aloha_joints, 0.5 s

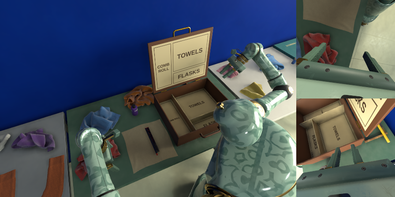R joints 128 121 -76 109 -97 118 -86, 329 -514 190, 47 45 -76, 70 -72 1, 31. L joints 130 44 -98 76 164 -130 -42, 579 275 176, -16 -16 -97, -82 57 4, 110. Torso joints 157. Base. Camera 252 423 924, 39 -53 -75, -84 -55 -5
[2.264, 0.767, -1.706, 1.332, 2.855, -2.264, -0.737, 1.00, 2.238, 2.113, -1.329, 1.904, -1.688, 2.068, -1.501, 0.28, 0.157, 0.000, 0.000, 0.000]

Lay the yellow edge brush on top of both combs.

[2.263, 0.766, -1.706, 1.331, 2.855, -2.264, -0.737, 1.00, 2.060, 1.916, -1.364, 1.472, -1.696, 2.092, -1.872, 0.28, 0.157, 0.000, 0.000, 0.000]
